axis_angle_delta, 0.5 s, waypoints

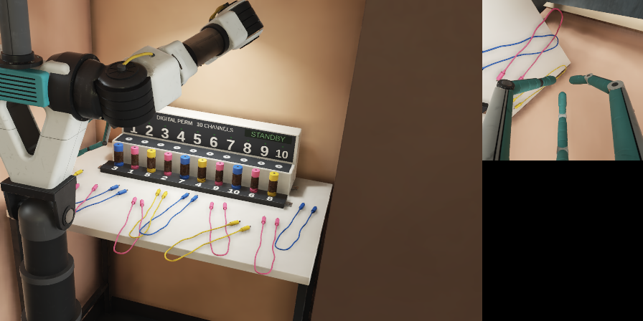R 359 135 202, -22 56 -80, -31 74 60, 27, tips 0 -20 199, 17 10 199, -17 10 199. Base. Camera -886 -646 864, 88 19 -43, 25 -97 8

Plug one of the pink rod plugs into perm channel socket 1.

position: 6.5 0.1 -2.8; rotation: 0.53 -0.20 -0.83 25.9; gripper: 2.8; thumb: 0.0 0.1 0.0; index: 0.0 0.0 0.0; middle: 0.0 0.0 0.0
base: 0.0 -0.1 0.0
